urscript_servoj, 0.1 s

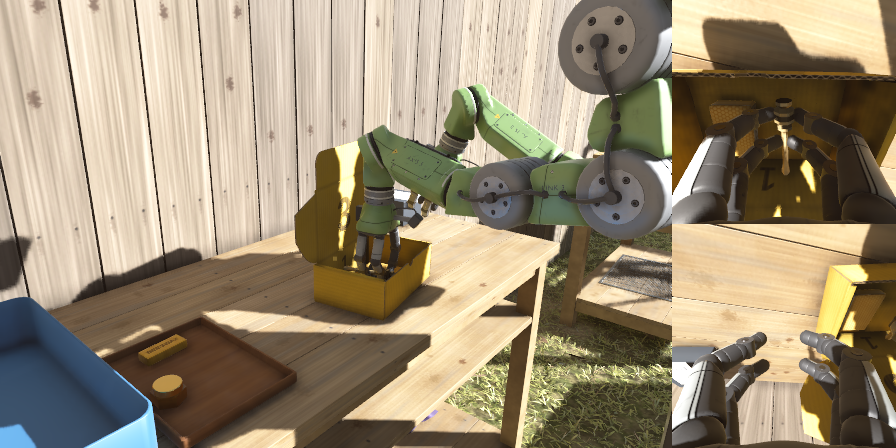R joints 0 -36 72 87 137 125 45, 481 -196 139, 37 1 -93, -2 100 1, 36, tips 18 -26 146, 18 26 146, -18 26 146, -18 -26 146. L joints -23 -14 78 35 43 -124 -22, 481 28 52, 0 0 -100, -2 100 0, 16, tips 18 16 146, 18 -16 146, -18 -8 146, -18 11 146. Torso joints 705. Base. Camera 30 887 480, 51 -80 -32, -84 -54 0
servoj([0.0043, -0.6278, 1.2515, 1.5145, 2.3845, 2.1890, 0.7860]) # right
rq_move(182) # right
set_thumb([0.018, -0.026, 0.146]) # right
set_index([0.018, 0.026, 0.146]) # right
set_middle([-0.018, 0.026, 0.146]) # right
set_ring([-0.018, -0.026, 0.146]) # right
servoj([-0.4009, -0.2379, 1.3663, 0.6124, 0.7575, -2.1672, -0.3906]) # left
rq_move(223) # left
set_thumb([0.018, 0.016, 0.146]) # left
set_index([0.018, -0.016, 0.146]) # left
set_middle([-0.018, -0.008, 0.146]) # left
set_ring([-0.018, 0.011, 0.146]) # left
set_torso([0.705])
set_base([0.000, 0.000, 0.0000])

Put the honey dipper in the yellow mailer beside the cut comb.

servoj([0.0044, -0.6287, 1.2502, 1.5158, 2.3854, 2.1881, 0.7864]) # right
rq_move(181) # right
set_index([0.018, 0.026, 0.147]) # right
set_middle([-0.018, 0.025, 0.146]) # right
servoj([-0.4021, -0.2322, 1.2953, 0.6301, 0.7089, -2.0848, -0.4376]) # left
rq_move(253) # left
set_thumb([0.018, 0.004, 0.141]) # left
set_index([0.018, 0.000, 0.139]) # left
set_middle([-0.018, 0.009, 0.138]) # left
set_ring([-0.018, -0.007, 0.137]) # left
